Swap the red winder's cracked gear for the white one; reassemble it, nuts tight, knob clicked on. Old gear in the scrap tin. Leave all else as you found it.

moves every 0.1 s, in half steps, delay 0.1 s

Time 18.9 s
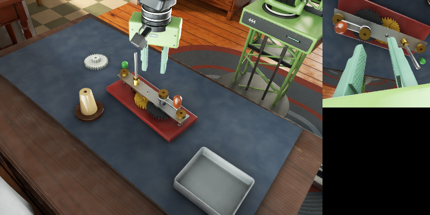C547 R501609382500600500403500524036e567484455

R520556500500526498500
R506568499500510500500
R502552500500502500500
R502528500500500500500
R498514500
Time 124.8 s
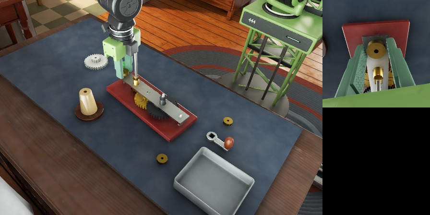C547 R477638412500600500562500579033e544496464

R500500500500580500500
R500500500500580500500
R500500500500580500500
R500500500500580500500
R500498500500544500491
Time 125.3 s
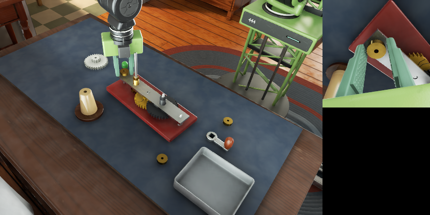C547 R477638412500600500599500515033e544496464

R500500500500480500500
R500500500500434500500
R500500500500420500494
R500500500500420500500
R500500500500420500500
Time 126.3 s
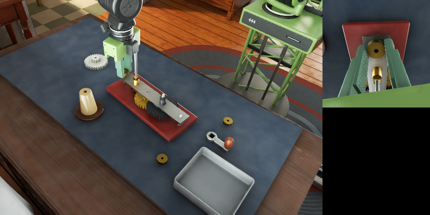C547 R477638412500600500546500589027e544495464

R500500500500420500500
R500500500500430500510
R500500500500486500506
R500500500500546500500
R500500500500576500500
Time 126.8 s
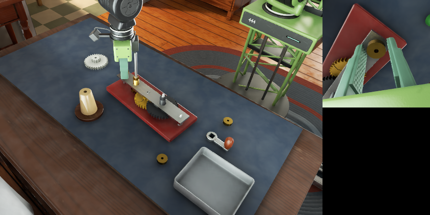C547 R477638412500600500493500600037e544495464

R500500500500582500500
R500500500500580500500
R500500500500580500500
R500500500500580500500
R500500500500580500500
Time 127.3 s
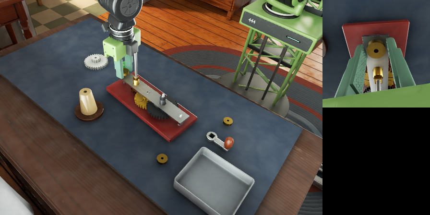C547 R477638412500600500562500579033e544495464

R500500500500580500500
R500500500500580500500
R500500500500580500500
R500500500500580500500
R500500500500544500490
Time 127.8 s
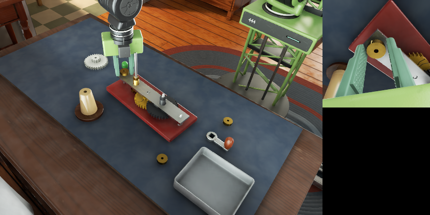C547 R477638412500600500599500515033e544495464

R500500500500480500500
R500500500500434500500
R500500500500420500500
R500500500500420500500
R500500500500420500494
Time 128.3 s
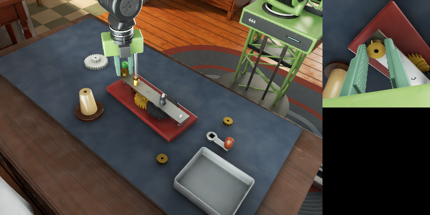C547 R477638412500600500594500533027e544495464

R500500500500420500500
R500500500500420500500
R500500500500420500500
R500500500500420500500
R500500500500420500500
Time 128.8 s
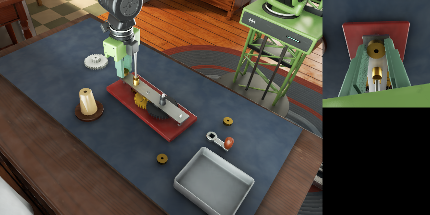C547 R477638412500600500546500589027e544495464

R500500500500420500500
R500500500500430500510
R500500500500486500506
R500500500500546500500
R500500500500576500500
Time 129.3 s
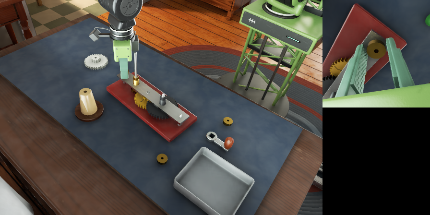C547 R477638412500600500489500599032e544495464

R500500500500582500500
R500500500500580500500
R500500500500580500500
R500500500500580500500
R500500500500580500500
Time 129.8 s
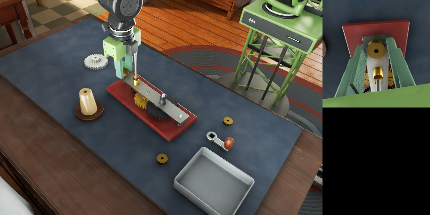C547 R477637412500600500562500579033e544495464

R500500500500580500500
R500500500500580500500
R500500500500580500500
R500500500500580500500
R500500500500544500491
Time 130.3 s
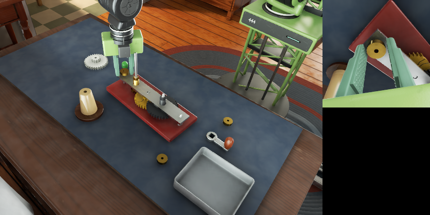C547 R477637412500600500599500515033e544495464

R500500500500480500500
R500500500500434500500
R500500500500420500494
R500500500500420500500
R500500500500420500500
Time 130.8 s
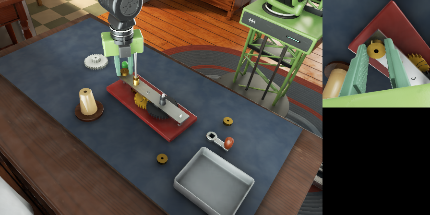C547 R477638412500600500597500526027e544495464

R500500500500420500500
R500500500500420500500
R500500500500420500500
R500500500500420500500
R500500500500420500500
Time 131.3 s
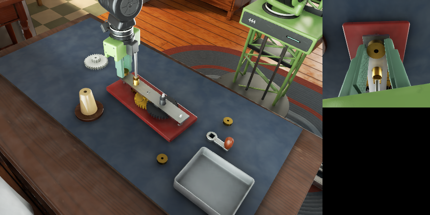C547 R477637412500600500546500589027e544495464

R500500500500420500500
R500500500500430500510
R500500500500486500507
R500500500500546500500
R500500500500576500500
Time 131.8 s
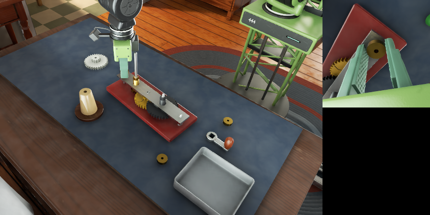C547 R477637412500600500493500600034e544495464

R500500500500580500500
R500500500500580500500
R500500500500580500500
R500500500500580500500
R500500500500580500500
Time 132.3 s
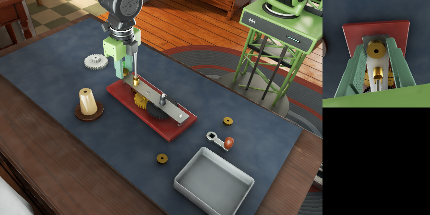C547 R477637412500600500562500579034e544495464

R500500500500580500500
R500500500500580500500
R500500500500580500500
R500500500500580500500
R500500500500544500490
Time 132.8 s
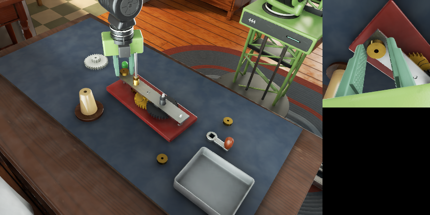C547 R477637412500600500597500522034e544495464

R500500500500480500500
R500500500500436500500
R500500500500420500500
R500500500500418500500
R500500500500420500495
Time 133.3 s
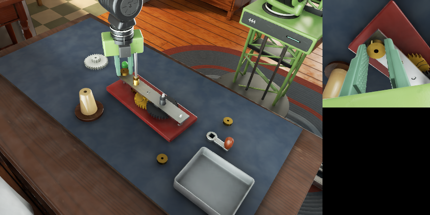C547 R477637412500600500594500533027e544495464

R500500500500420500500
R500500500500420500500
R500500500500420500500
R500500500500420500500
R500500500500420500500
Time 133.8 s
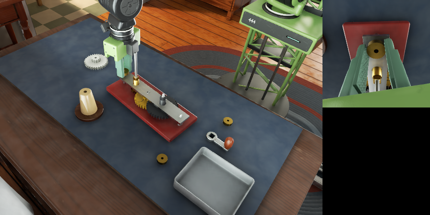C547 R477637412500600500546500589027e544495464

R500500500500420500500
R500500500500426500500
R500500500500454500500
R500500500500482500500
hold
